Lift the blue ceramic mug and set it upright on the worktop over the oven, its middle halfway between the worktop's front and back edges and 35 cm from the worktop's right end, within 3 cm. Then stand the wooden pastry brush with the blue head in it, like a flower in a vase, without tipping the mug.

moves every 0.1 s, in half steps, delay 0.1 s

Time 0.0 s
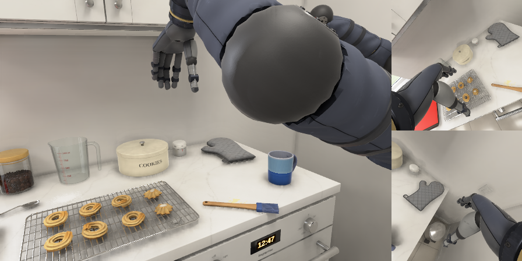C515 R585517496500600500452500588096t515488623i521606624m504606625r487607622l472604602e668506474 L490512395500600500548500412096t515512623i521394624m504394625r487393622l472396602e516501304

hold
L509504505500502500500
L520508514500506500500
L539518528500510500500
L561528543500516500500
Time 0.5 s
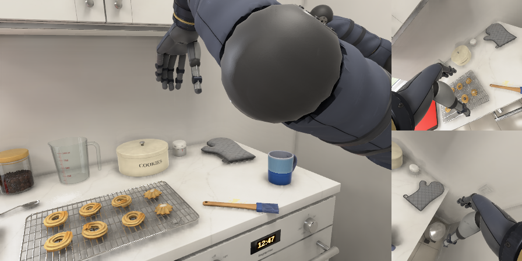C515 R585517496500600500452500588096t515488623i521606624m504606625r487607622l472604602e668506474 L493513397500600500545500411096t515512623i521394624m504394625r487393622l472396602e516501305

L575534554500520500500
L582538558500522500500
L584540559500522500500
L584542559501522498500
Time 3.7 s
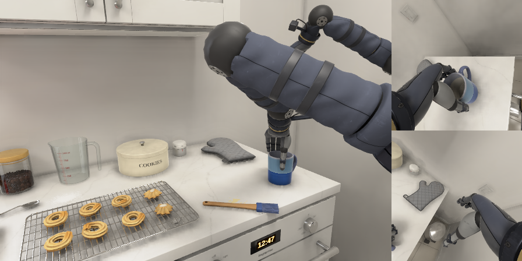C515 R585517496500600500452500588096t515488623i521606624m504606625r487607622l472604602e668506474 L566581449500600500472500404083t515502624i521405625m504403625r488403622l472402606e514495371

Lt500494500m500505500r500505500
Lt500494500i500504500m500505500r500505500l501506503
Lt500495500i500505500m500505500r500505500l501514504
Lt500494500i500503500m500501500r500505500l500507503
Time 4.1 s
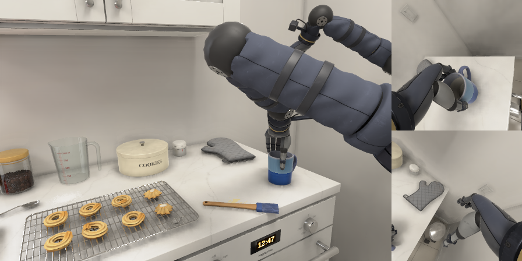C515 R585517496500600500452500588096t515488623i521606624m504606625r487607622l472604602e668506474 L566580449500600500472500404075t515498624i521409625m504407625r488409622l472406607e514495371

Lt500482500i500508501m500504500
Lt501471498i500513500m500507499
Lt501469497i499515500m500508499
Lt501470497i499517500m500511500r500505500l501502500
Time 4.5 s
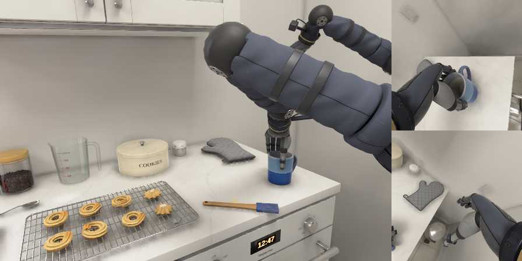C515 R585517496500600500452500588096t515488623i521606624m504606625r487607622l472604602e668506474 L566580449500600500472500404072t515495624i521409626m504407625r488412622l472411609e514495370

L500496500i499518500m500511500r500505500
L500486500l500501500
L497470501
L488444505502492501500
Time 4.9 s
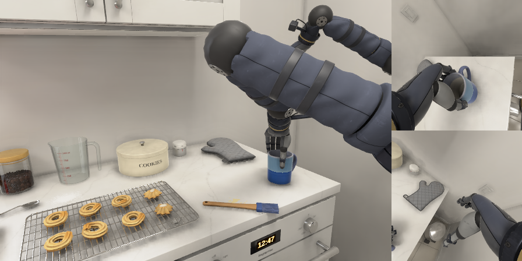C515 R585517496500600500452500588096t515488623i521606624m504606625r487607622l472604602e668506474 L566578449500600500472500404071t515495624i521410626m503408626r487413622l472413609e514493369

L473426507502480501500e504472465
L447434515500472500500
L420456522500468500500
L405474527500466500500
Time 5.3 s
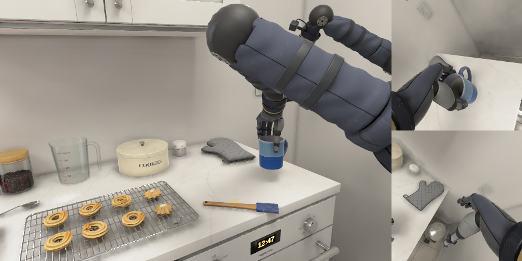C515 R585517496500600500452500588096t515488623i521606624m504606625r487607622l472604602e668506474 L558566451500600500487500401070t516495625i521411626m503408626r487412622l472413609e515489364

L401484530500466500500
L404490529499466502500
L405494527499466502500
L405498527502466501500
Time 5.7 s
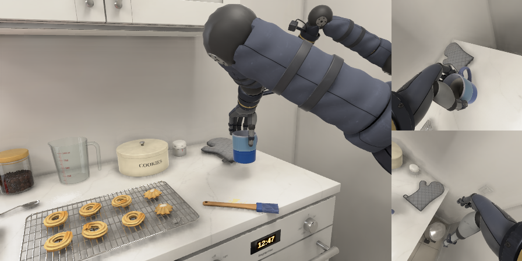C515 R585517496500600500452500588096t515488623i521606624m504606625r487607622l472604602e668506474 L536563458500600499513499401070t516495625i521411626m503408626r487412622l472413609e514490361

L402500528502466501500
L401504530499466502500t499470496i499515499m501510499r501505500
L404510529499466502500
L409522528502466501500e498524531
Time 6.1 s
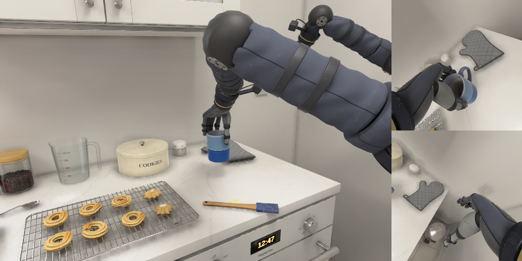C515 R585517496500600500452500588096t515488623i521606624m504606625r487607622l472604602e668506474 L515564464500600499538499407070t515495624i521411626m503408626r487412622l472413609e514491364

L416536525502468501500
L440552518502480501500
L466560510501490503500
L489550503
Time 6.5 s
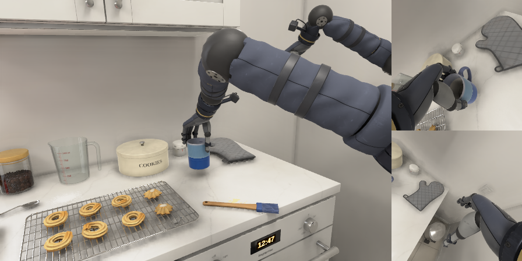C515 R585517496500600500452500588096t515488623i521606624m504606625r487607622l472604602e668506474 L499574469501600500555499416070t515495624i521411626m503408626r487412622l472413609e513497371

L500530500
L503514499
L501508498
hold
